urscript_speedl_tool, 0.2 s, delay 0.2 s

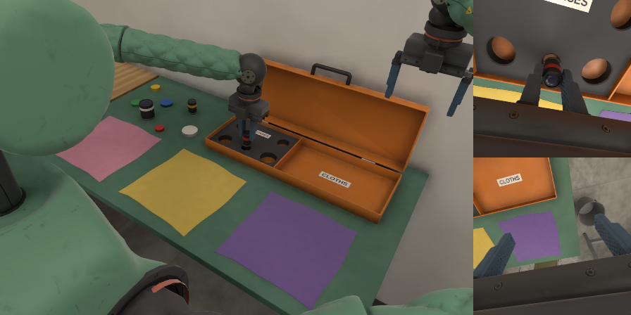R 374 372 652, 0 100 0, 82 0 -57, 110. L 40 641 907, 0 100 0, 82 0 -57, 25. Camera 714, 1 63 78, 100 -1 0

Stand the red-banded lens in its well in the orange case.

speedl(in_tool([0.000, 0.001, 0.000, 0.00, 0.00, 0.00]), a=5) # right
rq_move(0) # right
speedl(in_tool([0.000, 0.000, 0.002, 0.00, 0.00, 0.00]), a=5) # left
rq_move(208) # left
